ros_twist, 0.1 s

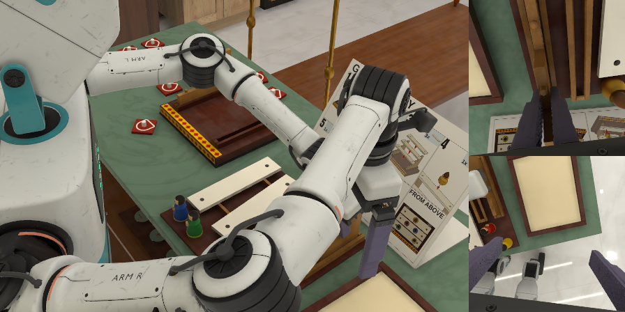R 507 -176 331, 0 0 -100, 0 -100 0, 128. L 613 43 77, 31 13 -94, -40 92 0, 12. Base. Camera 205 -691 981, 17 74 -65, 97 -23 0

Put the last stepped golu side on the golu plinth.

right_twist: {linear: {x: 0.000, y: 0.000, z: 0.000}, angular: {x: 0.00, y: 0.00, z: 0.00}}
right_gripper: {position: 0.128}
left_twist: {linear: {x: -0.003, y: 0.031, z: 0.190}, angular: {x: 0.00, y: 0.00, z: 0.00}}
left_gripper: {position: 0.000}
cmd_vel: {linear: {x: 0.000, y: 0.000}, angular: {z: 0.00}}
